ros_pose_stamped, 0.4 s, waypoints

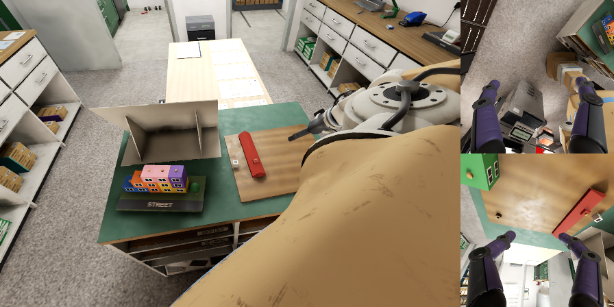R 184 -601 163, 46 -19 -87, 38 93 0, 74, tips 0 -45 146, 0 45 146. L 382 425 629, 0 0 -100, 0 -100 0, 126, tips 0 75 146, 0 -74 147. Base. Head -50 51. Camera 62 -60 663, 41 -48 -78, -76 -65 0
right_pose: {position: {x: 0.1836, y: -0.6015, z: 0.1628}, orientation: {x: 0.185, y: 0.948, z: -0.049, w: 0.254}}
right_gripper: {position: 0.0736}
right_thumb: {thumb_x: 0.0000, thumb_y: -0.0452, thumb_z: 0.1458}
right_index: {index_x: 0.0000, index_y: 0.0449, index_z: 0.1465}
left_pose: {position: {x: 0.3818, y: 0.4249, z: 0.6293}, orientation: {x: 1.000, y: 0.000, z: 0.000, w: 0.000}}
left_gripper: {position: 0.1261}
left_thumb: {thumb_x: 0.0000, thumb_y: 0.0746, thumb_z: 0.1460}
left_index: {index_x: 0.0000, index_y: -0.0741, index_z: 0.1465}
base: {forward: 0.0000, left: 0.0000, turn_left: 0.000}
head: {pan: -0.870, tilt: 0.889}

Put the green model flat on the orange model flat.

right_pose: {position: {x: 0.0788, y: -0.6807, z: 0.1161}, orientation: {x: 0.305, y: 0.917, z: -0.082, w: 0.245}}
right_gripper: {position: 0.0744}
right_thumb: {thumb_x: 0.0000, thumb_y: -0.0457, thumb_z: 0.1456}
right_index: {index_x: 0.0000, index_y: 0.0458, index_z: 0.1465}
left_pose: {position: {x: 0.3821, y: 0.4250, z: 0.6291}, orientation: {x: 1.000, y: 0.000, z: 0.000, w: 0.000}}
base: {forward: -0.0001, left: -0.0001, turn_left: 0.000}
